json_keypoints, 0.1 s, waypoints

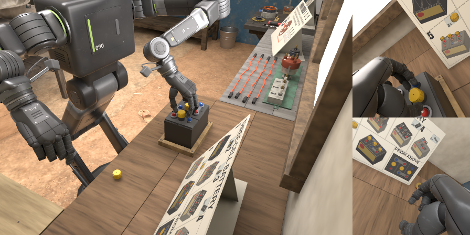R 324 -395 237, 0 0 -100, 100 0 0, 20, tips 15 22 124, 15 72 126, 6 44 74, -10 41 66, -21 39 59. L 386 14 152, 0 -1 -100, -98 -19 0, 31, tips 15 -24 124, 24 -70 125, 6 -70 125, -10 -40 66, -21 -39 60. Base. Camera 780 -587 671, -46 65 -61, 81 58 2
{"right": {"points": [323.8, -395.2, 356.8, 303.7, -394.7, 236.8, 344.1, -394.9, 236.8], "thumb": [14.9, 22.3, 124.1], "index": [15.2, 71.6, 125.6], "middle": [6.1, 43.6, 74.0], "ring": [-9.8, 40.5, 66.0], "little": [-21.5, 39.1, 59.3]}, "left": {"points": [385.8, 15.3, 272.5, 360.7, 9.3, 152.6, 410.6, 18.8, 152.4], "thumb": [15.0, -24.0, 124.1], "index": [23.5, -69.9, 125.3], "middle": [6.0, -69.7, 125.5], "ring": [-10.1, -39.9, 66.2], "little": [-21.1, -38.9, 59.9]}, "base": [0.0, 0.0, 0.000]}

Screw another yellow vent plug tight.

{"right": {"points": [323.3, -394.6, 357.2, 303.8, -394.7, 237.1, 343.7, -394.4, 237.3], "thumb": [15.0, 22.3, 124.1], "index": [15.2, 70.8, 125.5], "middle": [6.3, 43.5, 74.1], "ring": [-9.9, 40.6, 65.1], "little": [-21.3, 39.0, 58.8]}, "left": {"points": [385.3, 14.6, 271.6, 366.7, 4.1, 151.6, 403.7, 25.1, 151.6], "thumb": [15.0, -28.0, 124.1], "index": [23.5, -64.9, 125.3], "middle": [6.0, -64.7, 125.5], "ring": [-10.4, -40.2, 64.9], "little": [-21.7, -39.7, 59.3]}, "base": [-0.3, -0.2, 0.000]}
